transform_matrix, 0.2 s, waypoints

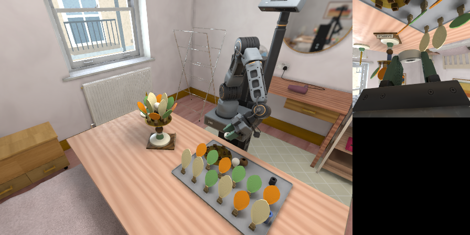R 390 178 1028, 40 -53 -74, 70 70 -13, 39. Base. Camera 1068 467 1573, -61 -58 -54, -69 73 -1
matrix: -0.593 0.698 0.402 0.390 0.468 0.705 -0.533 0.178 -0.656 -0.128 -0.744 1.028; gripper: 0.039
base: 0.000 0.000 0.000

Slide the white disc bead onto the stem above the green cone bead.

matrix: -0.550 0.756 0.355 0.384 0.508 0.640 -0.577 0.126 -0.664 -0.137 -0.735 1.043; gripper: 0.033
